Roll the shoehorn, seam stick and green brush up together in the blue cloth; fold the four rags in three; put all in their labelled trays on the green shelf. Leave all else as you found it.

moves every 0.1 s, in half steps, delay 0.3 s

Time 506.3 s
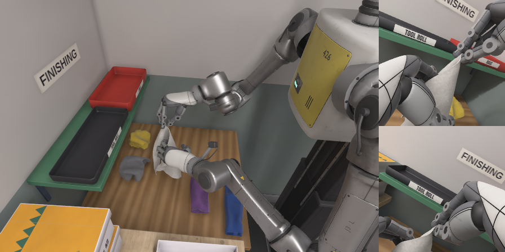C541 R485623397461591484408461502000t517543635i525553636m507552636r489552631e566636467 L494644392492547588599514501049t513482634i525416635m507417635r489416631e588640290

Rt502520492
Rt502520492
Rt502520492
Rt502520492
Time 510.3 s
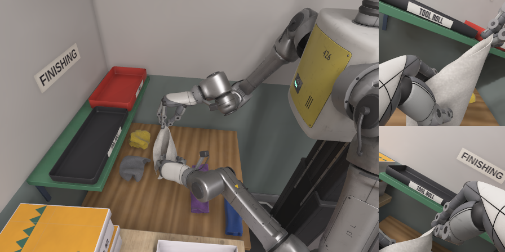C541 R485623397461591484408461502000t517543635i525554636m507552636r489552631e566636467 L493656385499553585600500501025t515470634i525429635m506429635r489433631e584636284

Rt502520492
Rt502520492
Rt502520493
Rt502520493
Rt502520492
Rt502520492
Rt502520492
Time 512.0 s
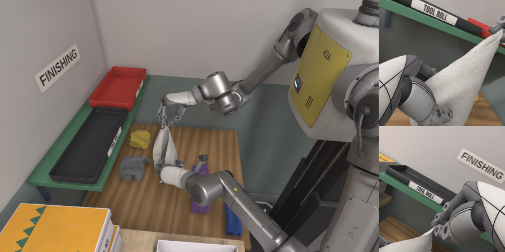C541 R485623397461591484408461502000t517543635i525553636m507552636r489552631e566636467 L492659383500554584600500501025t515470634i525429635m506429635r489430631e584636283

Rt502520493 L499514489
Rt502520493 L499512492497500500500
Rt502520492 L501510493497500500500
Rt502520492 L501506496496500499500
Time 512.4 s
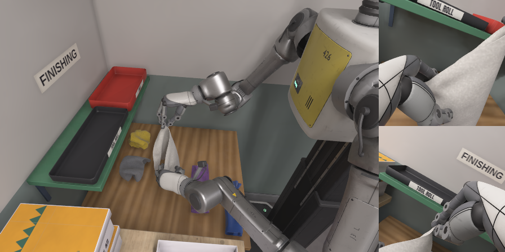C541 R485623397461591484408461502000t517543635i525553636m507552636r489552631e566636467 L491664379499556583600500501026t515471634i525429635m506429635r489428631e585635281

Rt502520492 L501504496
Rt502520492 L501500498497500500500
Rt502520492
Rt502520492
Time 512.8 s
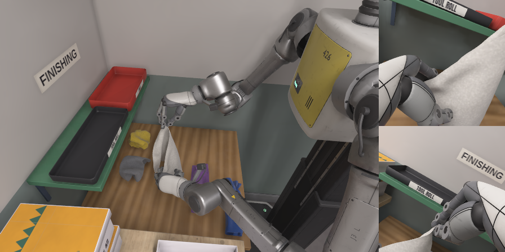C541 R485623397461591484408461502000t517543635i525554636m507552636r489552631e566636467 L491666378500558582600500501026t515471634i525429635m506429635r489428631e584634280

Rt502520492
Rt502520492
Rt502520492
Rt502520492
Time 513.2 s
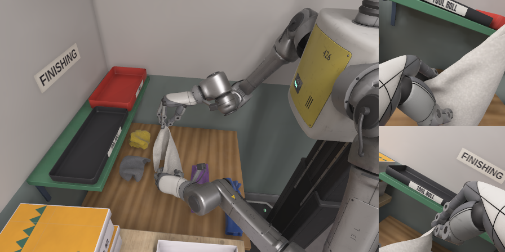C541 R485623397461591484408461502000t517543635i525554636m507552636r489552631e566636467 L491666378499559581600500501026t515471634i525429635m506429635r489428631e584634280

Rt502520492
Rt502520492
Rt502520492
Rt502520493
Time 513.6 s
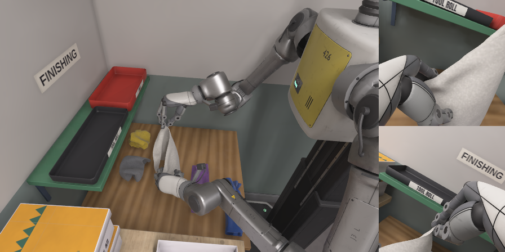C541 R485623397461591484408461502000t517543635i525553636m507552636r489552631e566636467 L491666378500559581600500501026t515471634i525429635m506429635r489428631e584634280

Rt502520493
Rt502520492
Rt502520492
Rt502520492
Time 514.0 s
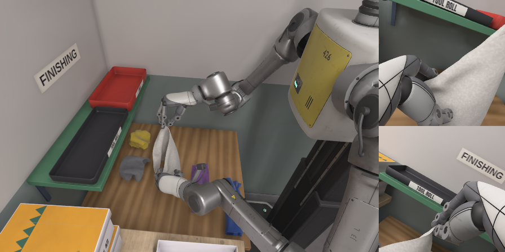C541 R485623397461591484408461502000t517543635i525554636m507552636r489552631e566636467 L491666378500559581600500501026t515471634i525429635m506429635r489428631e584634280

Rt502520492
Rt502520492
Rt502520492
Rt502520492
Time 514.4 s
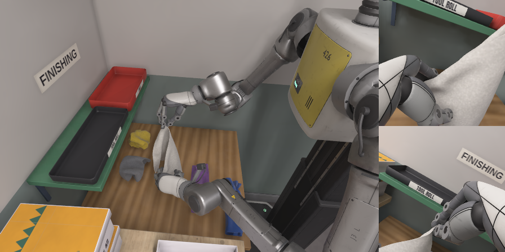C541 R485623397461591484408461502000t517543635i525554636m507552636r489552631e566636467 L491666378499559581600500501026t515471634i525429635m506429635r489428631e584634280

Rt502520492 L503498500
Rt502520492 L500498490
Rt502520492 L499496482
Rt502520492 L498494480
Rt502520492 L498494483
Rt502520492 L500494487
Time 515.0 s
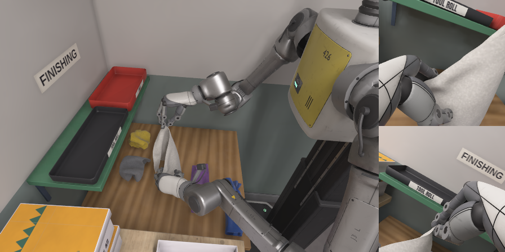C541 R485623397461591484408461502000t517543635i525553636m507552636r489552631e566636467 L491666377499559581600500501026t515471634i525429635m506429635r489428631e584634280

Rt502520493 L501496493
Rt502520493
Rt502520492
Rt502520492 Lt500498500r500501500
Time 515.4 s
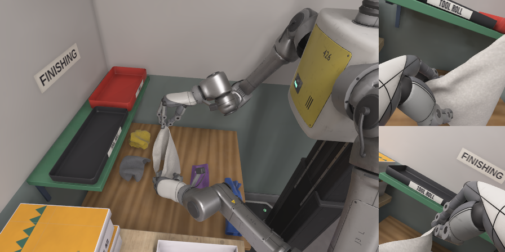C541 R485623397461591484408461502000t517543635i525553636m507552636r489552631e566636467 L490665373499559581600500501026t515471634i525429635m506429635r489428631e584632276

Rt502520492 Lt501495500i500504500m500504500r500505500
Rt502520492 L503498500
Rt502520492 Lt501496500i500504500m500504500r500505500
Rt502520492 Lt500497500i500504500m500504500r500505500
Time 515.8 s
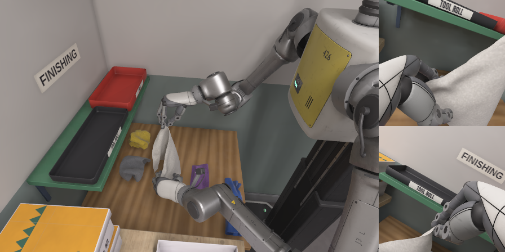C541 R485623397461591484408461502000t517543635i526554636m507552636r489552631e566636467 L490665373500559581600500501025t515470634i525429635m506429635r489428631e584631276

Rt502520492 Lt500497500i500504500m500504500r500505500
Rt502520492 Lt500497500i500504500m500504500r500505500
Rt502520492 Lt501497500i500504500m500504500r500505500
Rt502520492 Lt501497500i500504500m500504500r500505500
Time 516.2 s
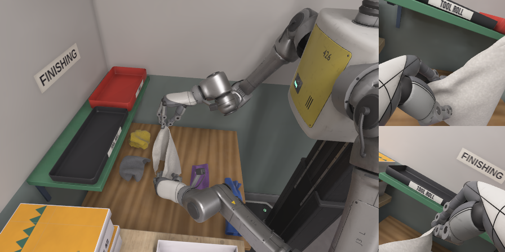C541 R485623397461591484408461502000t517543635i525554636m507552636r489552631e566636467 L490665372500559581600500501016t516465634i525433635m506433635r489434631e584631276

Rt502520492 Lt501497500i500504500m500504500r500505500
Rt502520492 Lt501497500i500505500m500504500r500505500
Rt502520492 Lt501497500i500505500m500504500r500505500
Rt502520492 Lt501497500i500505500m500504500r500504500
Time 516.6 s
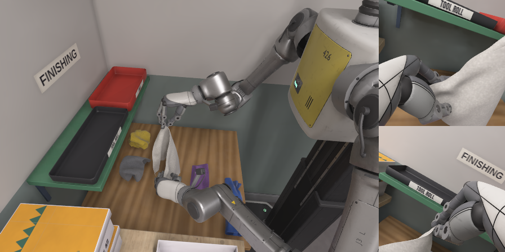C541 R485623397461591484408461502000t517543635i525553636m507552636r489552631e566636467 L490665372500559581600500501006t517461634i525439635m506439635r489441631e584631276

Rt502520493 Lt501495500i500506499m500505500
Rt502520493 Lt501494500m500505500
Rt502520492 Lt501494499i499504499m500502499
Rt502520492 Lt502486495i498508497m499505497
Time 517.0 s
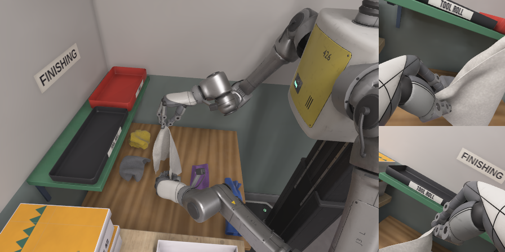C541 R485623397461591484408461502000t517543635i525553636m507552636r489552631e566636467 L490665372500559581600500501001t517460635i525443636m507443635r489447632e584631276

Rt502520492 Lt502479492i497512495m499507496
Rt502520492 Lt503477492i496513495m499508497
Rt502520492 Lt503477492
Rt502520492 Lt503478492
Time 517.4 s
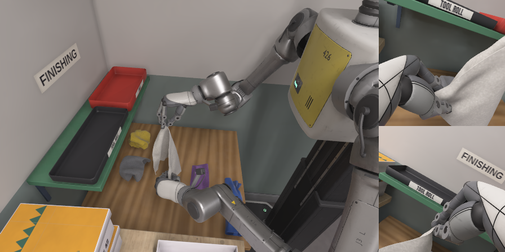C541 R485623397461591484408461502000t517543635i525554636m507552636r489552631e566636467 L490665372500559581600500501000t517460636i526445636m507444636r489448631e584631276

Rt502520492 Lt503478492m500507496
Rt502520492 Lt503478492
Rt502520492 Lt503478492
Rt502520492 Lt503478492
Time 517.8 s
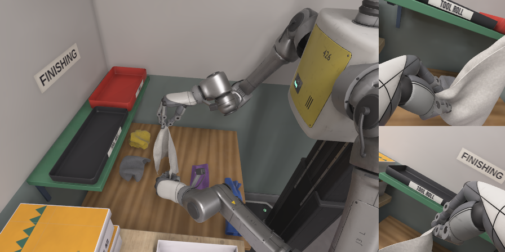C541 R485623397461591484408461502000t517543635i525554636m507552636r489552631e566636467 L490665372500559581600500501000t517459635i524445636m506445636r489448631e584631276

Rt502520492 Lt503478492
Rt502520492 Lt503478492
Rt502520492 Lt503478492
Rt502520492 Lt503478492
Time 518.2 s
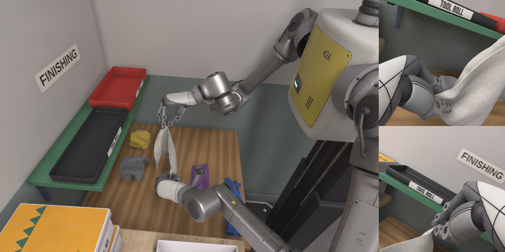C541 R485623397461591484408461502000t517543635i525553636m507552636r489552631e566636467 L490665372499559581600500501000t517459635i524445636m506445636r489448631e584631276

Rt502520493 Lt503478492
Rt502520493 Lt503478492
Rt502520492 Lt503478492
Rt502520492 Lt503478492
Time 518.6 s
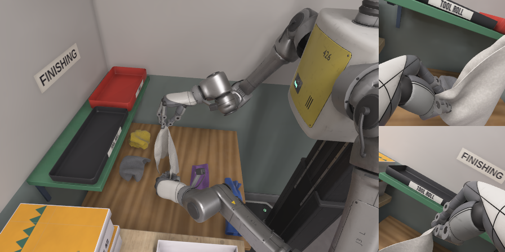C541 R485623397461591484408461502000t517543635i525553636m507552636r489552631e566636467 L490665372499559581600500501000t517459635i524445636m506445636r489448631e584631276

Rt502520492 Lt503478492
Rt502520492 Lt503478492
Rt502520492 Lt503478492
Rt502520492 Lt503478492
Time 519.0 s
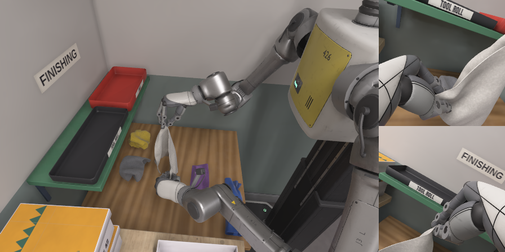C541 R485623397461591484408461502000t517543635i526554636m507552636r489552631e566636467 L490665372499559581600500501000t517459635i524445636m506445636r489448631e584631276

Rt502520492 Lt503478492
Rt502520492 Lt503478492
Rt502520492 Lt503478492
Rt502520492 Lt503478492
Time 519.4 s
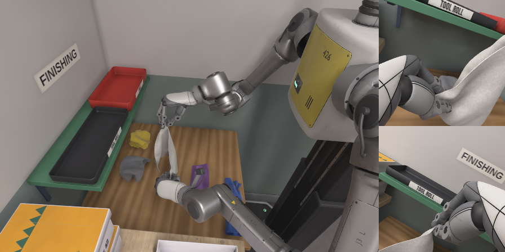C541 R485623397461591484408461502000t517543635i525554636m507552636r489552631e566636467 L490665372499559581600500501000t517459635i524445636m506445636r489448631e584631276

Rt502520492 Lt503478492
Rt502520492 Lt503478492
Rt502520492e512510481 Lt503478492
Rt502520492e529522457 Lt503478492
Rt502520493e539528441 Lt503478492
Rt502520493e534520450 Lt503478492
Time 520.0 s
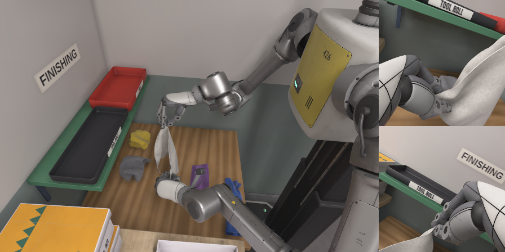C541 R485623397461591484408461502000t517543635i525553636m507552636r489552631e566636467 L490665372499559581600500501000t517459635i524445636m506445636r489448631e584631276

Rt502520492 Lt503478492
Rt502520492 Lt503478492
Rt502520492 Lt503478492
Rt502520492 Lt503478492
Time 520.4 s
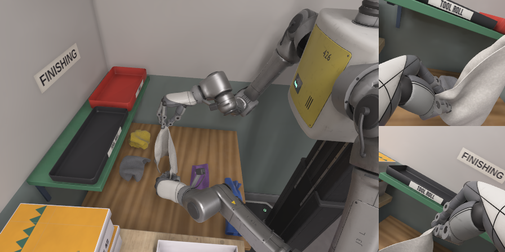C541 R485623397461591484408461502000t517543635i526554636m507552636r489552631e573641458 L490665372499559581600500501000t517459635i524445636m506445636r489448631e584631276

Rt502520492 Lt503478492
Rt502520492 Lt503478492
Rt502520492 Lt503478492
Rt502520492 Lt503478492
